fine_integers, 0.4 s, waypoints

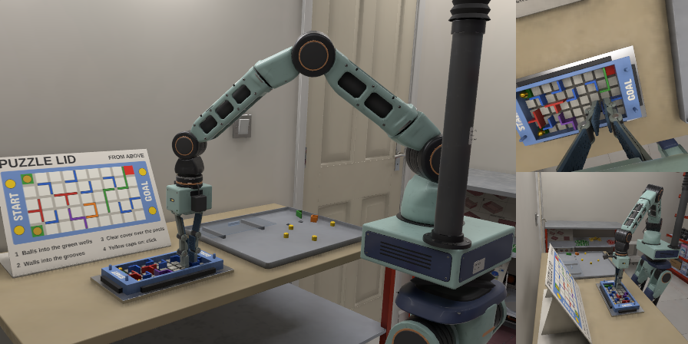R 447 381 42, 1 -1 -100, -1 -100 1, 11. Base. Camera -516 1041 459, 73 -67 -17, -67 -74 3
44654,38078,4168,31359,-140,102,1099,0,0,0

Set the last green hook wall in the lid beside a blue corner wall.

45248,36195,7044,31352,-274,96,1799,-20,-7,1
